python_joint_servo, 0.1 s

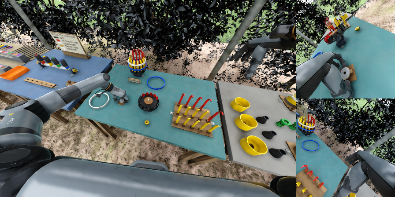R joints 47 115 -30 130 94 -61 44, 510 -327 380, 0 0 -100, 100 0 0, 96, tips 17 -13 122, 29 106 123, 6 107 125, -18 107 121. L joints 38 60 -51 83 108 -61 -73, 550 260 -6, -1 -2 -100, -8 100 -2, 24, tips 17 -19 108, 26 -74 109, 6 -44 75, -13 -40 67. Torso joints 678. Base. Camera 124 8 617, 61 7 -79, 11 -99 0
right.servo_j([0.828, 2.004, -0.532, 2.267, 1.644, -1.063, 0.772])
right.gripper.move(0.096)
right.move_thumb(0.017, -0.013, 0.122)
right.move_index(0.029, 0.106, 0.123)
right.move_middle(0.006, 0.107, 0.125)
right.move_ring(-0.018, 0.107, 0.121)
left.servo_j([0.666, 1.045, -0.884, 1.446, 1.886, -1.068, -1.279])
left.gripper.move(0.024)
left.move_thumb(0.017, -0.019, 0.108)
left.move_index(0.026, -0.074, 0.109)
left.move_middle(0.006, -0.044, 0.075)
left.move_ring(-0.013, -0.040, 0.067)
torso.move(0.678)
base.move(0.000, 0.000, 0.000)

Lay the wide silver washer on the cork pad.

left.servo_j([0.666, 1.044, -0.884, 1.448, 1.885, -1.067, -1.278])
left.gripper.move(0.018)
left.move_thumb(0.017, -0.024, 0.108)
left.move_index(0.025, -0.069, 0.109)
left.move_ring(-0.013, -0.040, 0.066)
